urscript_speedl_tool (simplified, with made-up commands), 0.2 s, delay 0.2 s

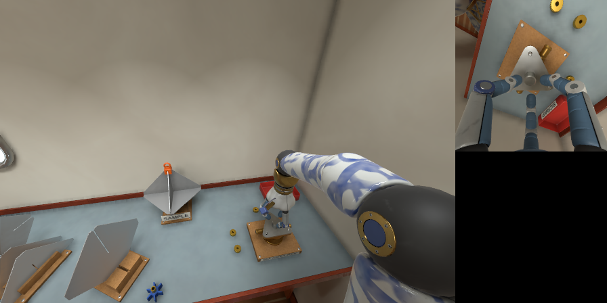R 177 543 400, 0 100 0, -19 0 98, 36, tips 0 -26 146, 22 13 146, -23 13 147. Base. Camera 668, 0 54 84, 100 0 0

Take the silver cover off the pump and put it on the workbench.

speedl(in_tool([0.000, 0.000, 0.000, 0.00, 0.00, 0.00]), a=5)
rq_move(191)
set_thumb([0.000, 0.000, 0.000])
set_index([0.000, 0.000, 0.000])
set_middle([0.000, 0.000, 0.000])
set_base([0.000, 0.000, 0.00])
